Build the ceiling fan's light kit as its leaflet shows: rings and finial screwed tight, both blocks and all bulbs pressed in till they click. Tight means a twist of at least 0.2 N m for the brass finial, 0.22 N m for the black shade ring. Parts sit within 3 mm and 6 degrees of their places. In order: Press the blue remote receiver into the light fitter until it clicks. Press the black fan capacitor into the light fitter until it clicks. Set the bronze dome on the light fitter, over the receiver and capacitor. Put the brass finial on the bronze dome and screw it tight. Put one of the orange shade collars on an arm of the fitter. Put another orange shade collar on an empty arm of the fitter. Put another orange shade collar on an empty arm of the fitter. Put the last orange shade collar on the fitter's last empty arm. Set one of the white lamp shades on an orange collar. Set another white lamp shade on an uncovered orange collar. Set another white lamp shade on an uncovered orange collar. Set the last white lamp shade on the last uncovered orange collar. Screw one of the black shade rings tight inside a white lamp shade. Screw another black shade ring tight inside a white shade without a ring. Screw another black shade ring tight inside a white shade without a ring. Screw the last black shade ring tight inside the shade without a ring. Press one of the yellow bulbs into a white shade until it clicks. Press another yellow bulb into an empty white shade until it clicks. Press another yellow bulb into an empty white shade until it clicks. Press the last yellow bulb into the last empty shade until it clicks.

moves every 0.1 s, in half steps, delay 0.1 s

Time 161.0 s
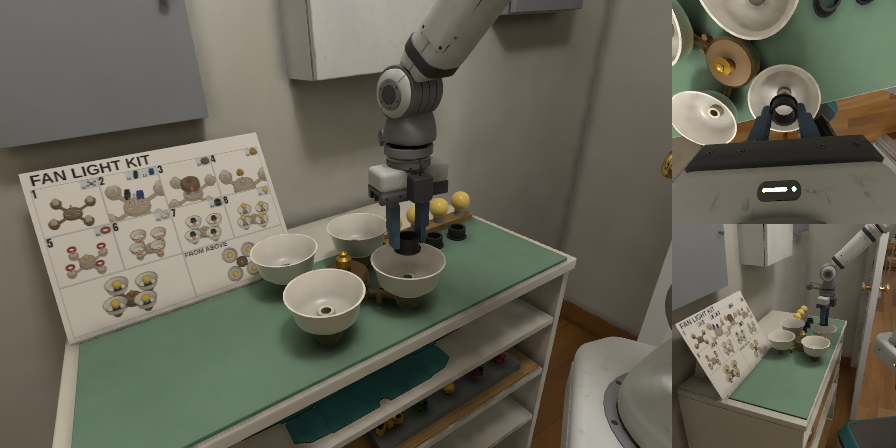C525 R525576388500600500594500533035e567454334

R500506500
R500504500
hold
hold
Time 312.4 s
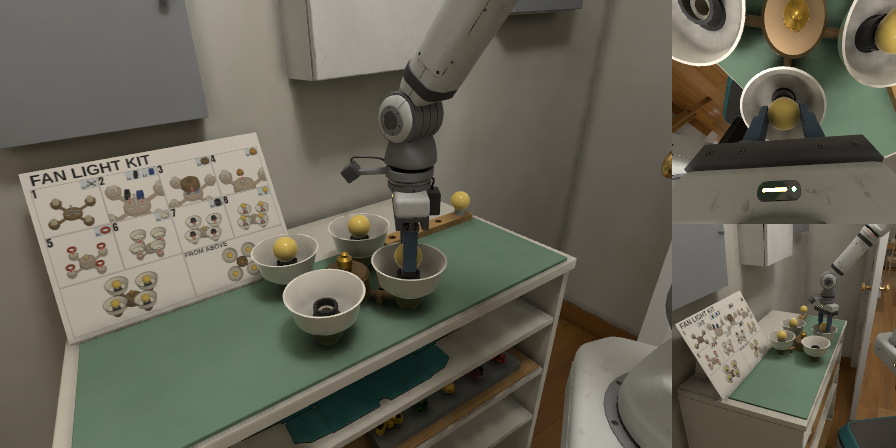C525 R525584387500600501508499600043e564456338

R500514500
R500518500
R500522500
R499522502
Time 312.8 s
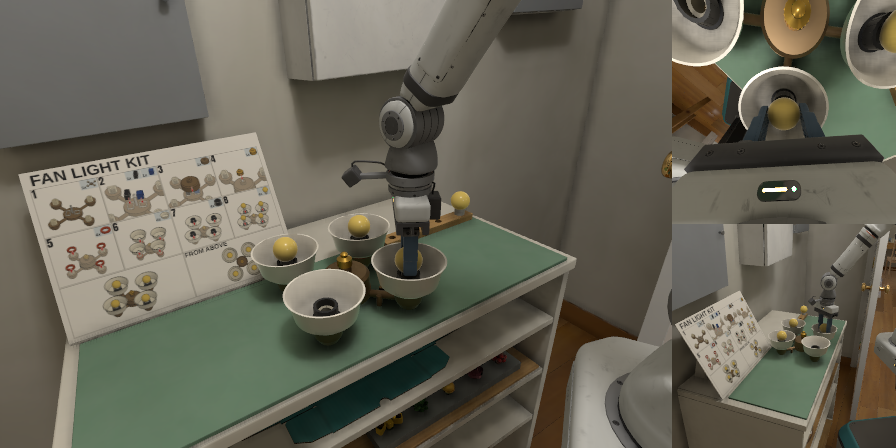C525 R525585387500600501508499600043e563456339

hold
hold
R499514502
R499508502
R499502502
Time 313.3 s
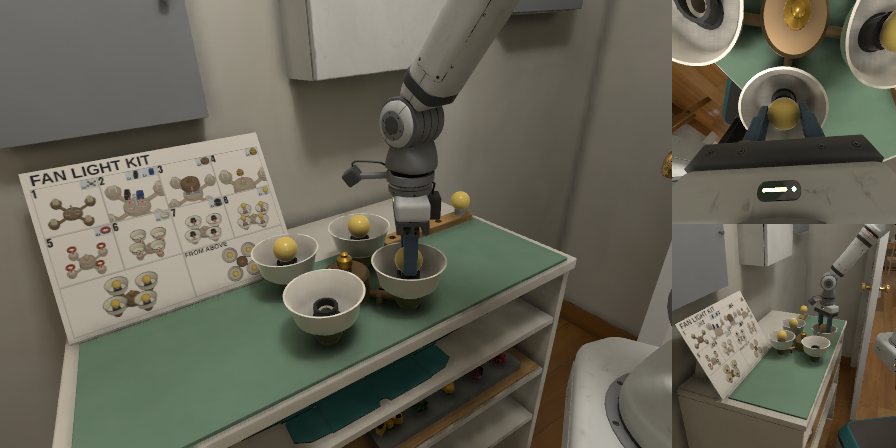C525 R525585387500600500508500600043e563456339

R499496502
R499494502
hold
hold
R500494500500500500515
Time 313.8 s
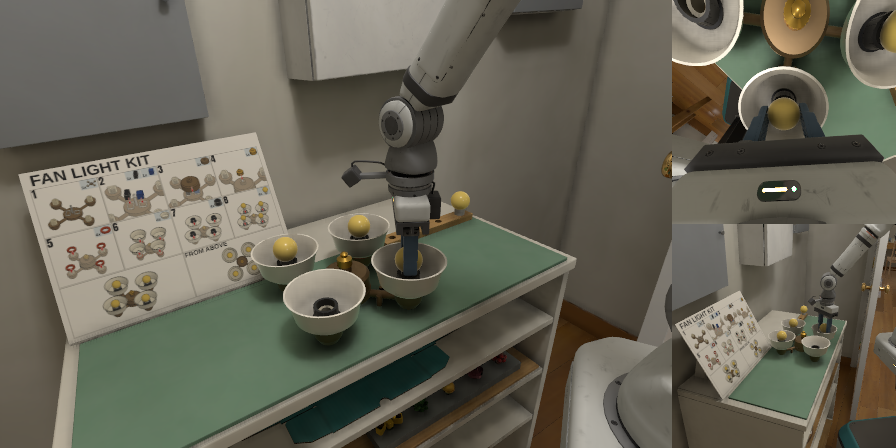C525 R525585387500600500508500600043e563456339

hold
hold
R500500500
hold
